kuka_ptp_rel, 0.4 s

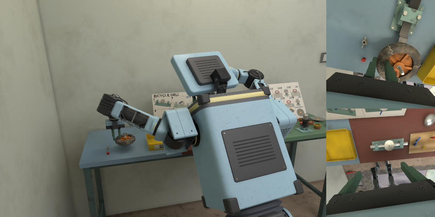R joints 150 24 -86 103 -62 98 -98, 427 -63 249, 0 0 -100, 0 -100 0, 110. L joints -16 127 32 83 118 -71 6, 552 465 81, 0 -1 -100, -12 -99 1, 23. Torso joints 320. Base. Camera -804 589 669, 91 -29 -29, -31 -95 -4

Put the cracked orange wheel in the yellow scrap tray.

L: PTP_REL {A1 4.49, A2 0.78, A3 1.01, A4 -1.89, A5 1.72, A6 -6.06, A7 -1.02}
L: GRIP(12.2)
